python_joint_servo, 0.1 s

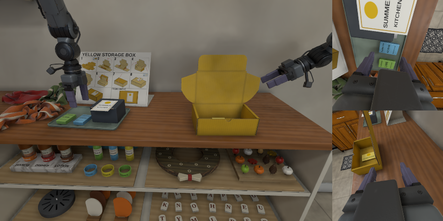R joints 55 63 -115 98 -2 27 35, 339 -196 167, 9 84 -53, 99 -11 1, 70. L joints 26 82 -79 79 -37 1 -12, 254 623 102, 1 0 -100, -99 15 -1, 74. Torso joints 698. Base. Camera -456 219 383, 91 4 -41, 4 -100 -1
right.servo_j([0.965, 1.104, -2.016, 1.713, -0.040, 0.479, 0.608])
right.gripper.move(0.070)
left.servo_j([0.462, 1.426, -1.374, 1.384, -0.648, 0.015, -0.202])
left.gripper.move(0.074)
torso.move(0.698)
base.move(0.000, 0.000, 0.000)

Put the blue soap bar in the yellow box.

right.servo_j([0.966, 1.105, -2.016, 1.714, -0.041, 0.479, 0.608])
left.servo_j([0.455, 1.410, -1.377, 1.364, -0.637, 0.017, -0.206])
